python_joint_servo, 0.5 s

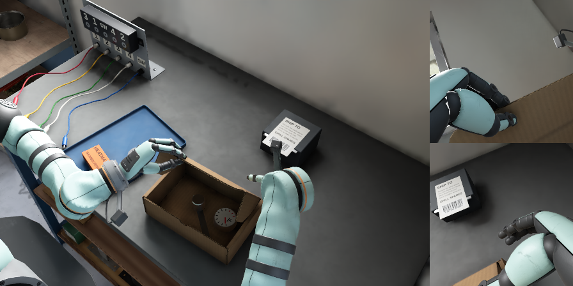R joints 30 30 -10 97 72 -97 116, 547 -193 169, 11 77 -62, 67 -52 -52, 70, tips 13 -2 105, 18 80 106, 3 80 105. L joints 46 25 -77 118 -23 -93 130, 429 -53 245, 78 -42 -47, -54 -6 -84, 0, tips 14 -34 104, 18 -45 105, 4 -43 105. Torso joints 318. Base. Camera 63 -451 928, 49 41 -76, 65 -76 1
right.servo_j([0.531, 0.526, -0.169, 1.698, 1.254, -1.697, 2.024])
right.gripper.move(0.070)
right.move_thumb(0.013, -0.002, 0.105)
right.move_index(0.018, 0.080, 0.106)
right.move_middle(0.003, 0.080, 0.105)
left.servo_j([0.795, 0.443, -1.345, 2.060, -0.402, -1.622, 2.263])
left.gripper.move(0.000)
left.move_thumb(0.014, -0.034, 0.104)
left.move_index(0.018, -0.045, 0.105)
left.move_middle(0.004, -0.043, 0.105)
torso.move(0.318)
base.move(0.000, 0.000, 0.000)

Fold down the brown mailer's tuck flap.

right.servo_j([0.737, 0.414, -0.218, 1.255, 1.540, -1.732, 1.793])
right.gripper.move(0.069)
left.servo_j([0.795, 0.443, -1.346, 2.059, -0.403, -1.621, 2.264])
left.move_thumb(0.014, -0.051, 0.096)
left.move_index(0.017, -0.033, 0.100)
left.move_middle(0.004, -0.034, 0.101)
